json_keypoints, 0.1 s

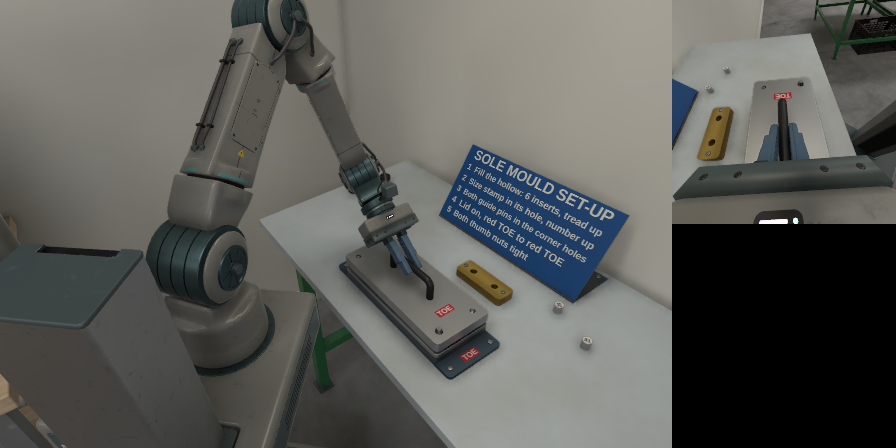R 302 -293 105, -57 -52 -63, -67 74 0, 14. Base. Camera -366 -315 711, 78 20 -59, 18 -98 -9
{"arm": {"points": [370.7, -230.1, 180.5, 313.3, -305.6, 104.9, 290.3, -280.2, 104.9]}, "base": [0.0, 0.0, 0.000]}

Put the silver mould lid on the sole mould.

{"arm": {"points": [371.4, -228.9, 177.5, 309.4, -299.9, 102.5, 295.0, -284.1, 102.4]}, "base": [-0.1, 0.0, 0.000]}
